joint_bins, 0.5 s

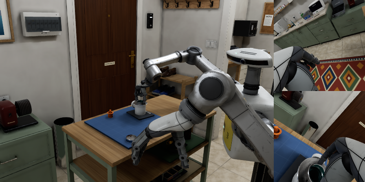R joints 105 78 -100 104 -108 77 -91, 610 -361 974, 0 -1 -100, 76 -65 0, 31, tips 13 18 134, 16 83 135, 7 47 80, -10 44 71. L joints -22 88 68 119 99 -97 24, 382 552 1157, 0 0 -100, -100 0 0, 104, tips 9 10 133, 25 -112 135, 7 -113 135, -11 -113 131. Torso joints 608. Camera 342 1088 1511, 19 -93 -30, -98 -20 2

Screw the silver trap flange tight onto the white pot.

131 91 119 87 158 197 234 33 129 137 126 129 118 126 128 128 126 128 128 126 128 128 128 128 128 128 128 255 128 128 128 128 128 128 128 128 128 128 128 128 128
